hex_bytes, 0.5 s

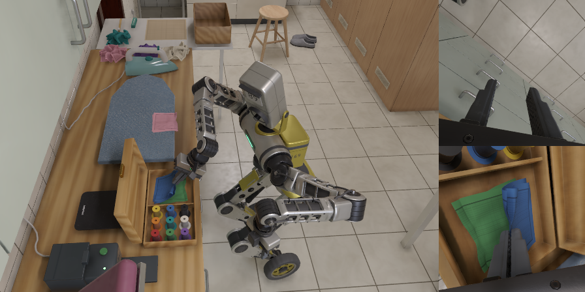R -136 1064 888, -56 82 -5, -82 -57 -8, 2. L 157 1064 606, 0 100 0, 53 0 -85, 40. Base. Camera 1128, 2 70 71, 100 -3 0

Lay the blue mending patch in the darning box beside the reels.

8086B78387DD806805FFF800800800800800800A2B800800800
